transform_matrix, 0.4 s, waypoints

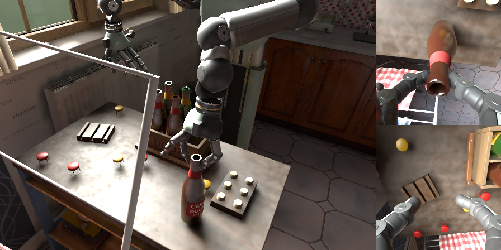R 483 -297 270, -1 5 -100, -1 100 5, 45, tips 0 -32 145, 23 103 129, 0 31 146, -23 102 129. L 742 165 230, 15 -5 -99, -1 100 -5, 20, tips 0 20 144, 23 -89 140, 0 -17 145, -23 -82 143. Base. Camera 1217 378 702, -73 -37 -57, -48 87 5
right matrix: -1.000 -0.011 -0.006 0.483 -0.011 0.999 0.048 -0.297 0.005 0.048 -0.999 0.270; gripper: 0.045; thumb: 0.000 -0.032 0.145; index: 0.023 0.103 0.129; middle: 0.000 0.031 0.146; ring: -0.023 0.102 0.129
left matrix: -0.989 -0.010 0.149 0.742 -0.018 0.999 -0.050 0.165 -0.149 -0.052 -0.988 0.230; gripper: 0.020; thumb: 0.000 0.020 0.144; index: 0.023 -0.089 0.140; middle: 0.000 -0.017 0.145; ring: -0.023 -0.082 0.143
base: 0.000 0.000 0.000

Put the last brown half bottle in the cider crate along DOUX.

right matrix: -1.000 -0.011 -0.004 0.481 -0.011 0.999 0.047 -0.297 0.003 0.047 -0.999 0.271; gripper: 0.046; thumb: 0.000 -0.033 0.145
left matrix: -0.979 -0.130 0.158 0.715 -0.137 0.990 -0.034 0.149 -0.152 -0.055 -0.987 0.282; gripper: 0.005; thumb: 0.000 0.004 0.138; index: 0.023 -0.087 0.142; middle: 0.000 0.008 0.133; ring: -0.023 -0.079 0.145
base: 0.000 0.000 -0.001
